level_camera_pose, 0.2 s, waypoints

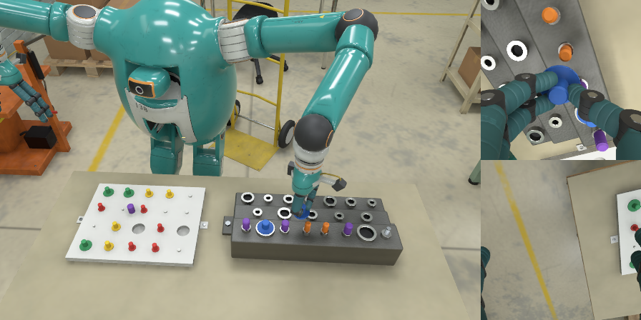R -579 554 774, 0 100 0, 97 0 -23, 126, tips 0 -75 146, 12 74 147, -12 74 147. L 144 665 540, 3 100 4, -48 5 -88, 7, tips 0 13 145, 12 -11 146, -12 -12 146. Base. Camera 830, 0 69 73, 100 0 0
R355638443500600500597500477126t500500500i500500500m500500500 L536666385503600504452505412007t500500500i500500500m500500500 B500500500

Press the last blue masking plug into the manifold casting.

L549666383503600503452504412000t500484492i500512495m500513494 B499500500
